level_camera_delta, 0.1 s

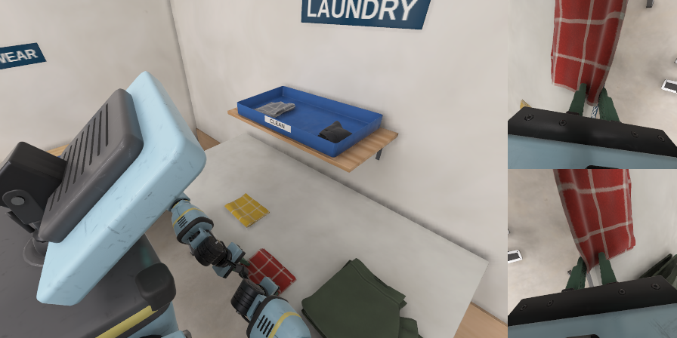R 13 853 421, 33 85 42, 65 -53 55, 23. L -86 851 534, 47 85 25, -66 52 -54, 23. Base. Camera 860, -3 59 80, 100 6 0

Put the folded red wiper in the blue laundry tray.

R497497496500500500495 L496497497500500500495 B500500500
